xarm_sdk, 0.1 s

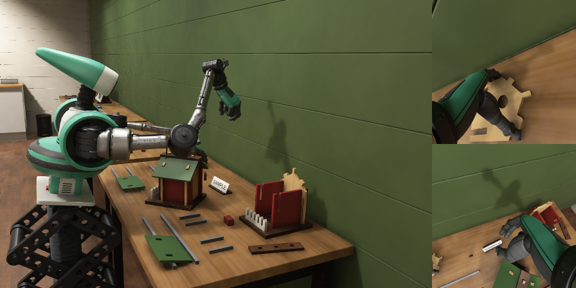R 614 -98 352, 5 55 -83, 72 -60 -36, 28, tips 15 25 124, 24 68 125, 6 68 125, -10 40 66, -21 39 60. L 671 355 5, 1 5 -100, -91 -40 -3, 96, tips 16 28 115, 21 -117 117, 4 -118 119, -13 -120 114, -28 -114 95. Base. Camera -79 -1439 576, 42 88 -23, 90 -43 2
right.set_servo_cartesian([614.3, -98.2, 351.9, -156.7, -25.1, 39.7])
right.set_gripper_position(245)
right.move_thumb(15.2, 25.5, 124.3)
right.move_index(23.7, 68.2, 125.2)
right.move_middle(6.2, 68.1, 124.9)
right.move_ring(-10.2, 40.0, 66.0)
right.move_little(-21.5, 38.9, 60.0)
left.set_servo_cartesian([670.6, 354.8, 4.7, -178.2, 2.6, -66.1])
left.set_gripper_position(850)
left.move_thumb(15.7, 27.5, 115.1)
left.move_index(20.9, -116.7, 117.4)
left.move_middle(3.7, -118.4, 118.9)
left.move_ring(-12.7, -120.3, 113.5)
left.move_little(-28.1, -113.6, 95.5)
base.move(0.0, 0.0, 0.0)

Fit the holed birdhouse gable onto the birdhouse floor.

right.set_servo_cartesian([615.3, -97.7, 351.5, -156.7, -25.1, 39.7])
right.set_gripper_position(246)
right.move_index(23.6, 68.1, 124.9)
right.move_middle(6.2, 68.8, 124.7)
right.move_ring(-10.4, 40.1, 65.8)
right.move_little(-21.3, 38.8, 60.1)
left.set_servo_cartesian([670.3, 355.6, 0.5, -178.1, 2.7, -66.1])
left.move_thumb(14.7, 27.6, 114.0)
left.move_index(20.9, -112.1, 120.4)
left.move_middle(3.8, -112.3, 122.5)
left.move_ring(-12.6, -121.0, 112.5)
left.move_little(-28.1, -108.4, 99.1)
base.move(-0.1, 0.0, 0.0)
